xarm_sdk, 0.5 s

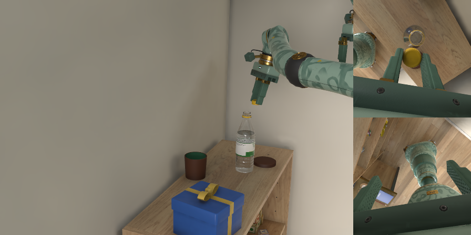R 410 46 1445, 0 0 -100, 0 -100 0, 110. L 607 273 1306, 1 27 -96, 100 -7 -1, 30. Camera -639 1014 1663, 90 -33 -28, -34 -94 0
right.set_servo_cartesian([409.5, 46.4, 1444.6, -180.0, 0.1, 0.1])
right.set_gripper_position(850)
left.set_servo_cartesian([607.0, 273.4, 1306.1, -179.4, -15.5, 85.6])
left.set_gripper_position(235)

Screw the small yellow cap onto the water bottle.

right.set_servo_cartesian([408.8, 47.0, 1444.8, -180.0, 0.1, 0.1])
left.set_servo_cartesian([610.9, 277.3, 1301.5, -179.9, -15.9, 86.4])
left.set_gripper_position(158)
